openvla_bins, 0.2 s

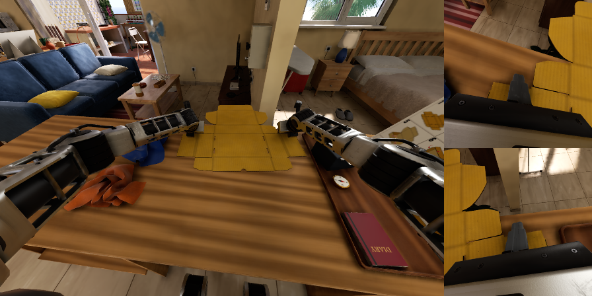R 311 -84 727, 12 8 99, 99 -6 -11, 0. L -143 -84 727, -12 8 99, 99 6 11, 0. Base. Head 6 44. Camera 1261, 0 -72 -69

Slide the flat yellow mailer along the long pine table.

128 129 126 128 128 128 0 128 129 126 127 128 128 0 128 128 128 128 128
